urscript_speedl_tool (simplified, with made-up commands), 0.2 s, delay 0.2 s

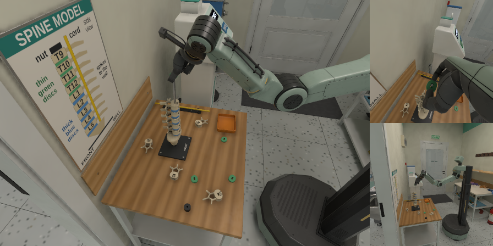R -46 408 653, -45 89 5, 22 6 97, 17, tips 23 31 129, 23 81 130, 8 53 81, -13 50 72. Base. Camera 825, -1 71 71, 100 1 0

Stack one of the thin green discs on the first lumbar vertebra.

speedl(in_tool([-0.058, 0.008, 0.112, 0.00, 0.00, 0.00]), a=5)
rq_move(250)
set_thumb([0.000, 0.000, 0.000])
set_index([0.000, 0.000, 0.000])
set_middle([0.000, 0.000, 0.000])
set_ring([0.000, 0.000, 0.000])
set_base([0.000, 0.000, 0.00])
